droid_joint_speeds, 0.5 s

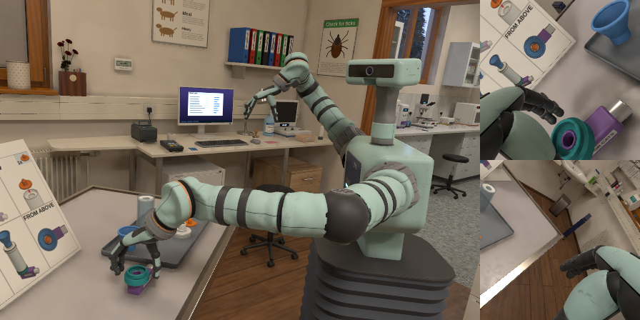R joints 126 74 -71 119 -117 112 -142, 381 -138 321, 0 0 -100, 100 0 0, 81, tips 13 -10 103, 18 89 104, 3 90 105. L joints 69 77 -65 78 101 -58 30, 597 418 47, -1 0 -100, -100 8 1, 66, tips 13 1 104, 18 -78 105, 4 -79 106. Torso joints 298. Base. Camera 364 1076 471, 6 -97 -24, -99 -8 9

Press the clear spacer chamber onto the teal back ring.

[0.00, 0.00, 0.00, 0.00, 0.00, 0.00, 0.00, 0.00, 0.000, 0.000, 0.000, 0.000, 0.000, 0.000, 0.000, 0.000, 0.000, 0.29, -0.13, 0.00, 0.04, 0.00, -0.34, 0.34, 0.17, 0.000, 0.000, 0.000, 0.000, 0.000, 0.000, 0.000, 0.000, 0.000, 0.000, 0.000, 0.000, 0.000]
